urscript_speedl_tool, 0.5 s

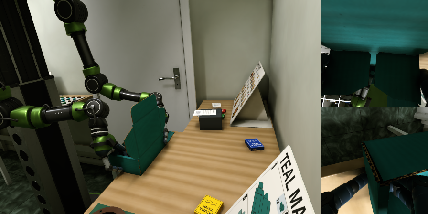R -203 422 631, 38 92 11, 38 -26 89, 15, tips 0 -17 144, 12 16 146, -12 15 145. L -96 414 808, -41 54 -73, 88 0 -48, 126, tips 0 75 145, 12 -74 146, -12 -77 144. Base. Camera 1247, -4 31 95, 99 13 0

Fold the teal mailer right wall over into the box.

speedl(in_tool([0.000, 0.000, 0.000, 0.00, 0.00, 0.00]), a=5) # right
rq_move(254) # right
set_thumb([0.000, 0.017, -0.010]) # right
set_index([0.000, -0.010, -0.004]) # right
set_middle([0.000, -0.012, -0.004]) # right
speedl(in_tool([0.000, 0.000, 0.000, 0.00, 0.00, 0.00]), a=5) # left
rq_move(22) # left
set_thumb([0.000, -0.013, 0.005]) # left
set_index([0.000, 0.019, 0.006]) # left
set_middle([0.000, 0.014, 0.006]) # left
set_base([0.000, 0.000, 0.000])
